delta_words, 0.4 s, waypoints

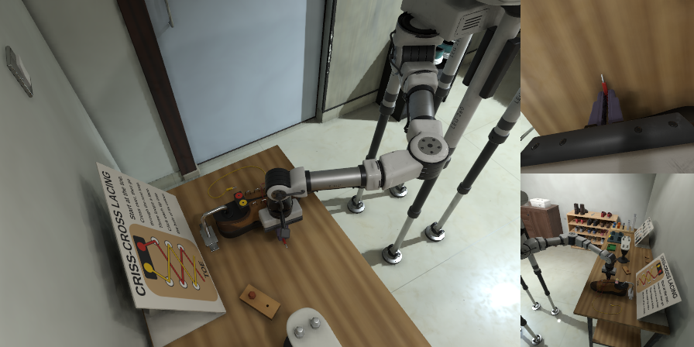R 12 921 505, 3 100 -9, -94 0 -34, 6. Camera 1734, -4 78 63, 100 6 0

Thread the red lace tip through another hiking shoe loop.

R right 10 up 70 near 10 tipnear 2 cw 5 close 6
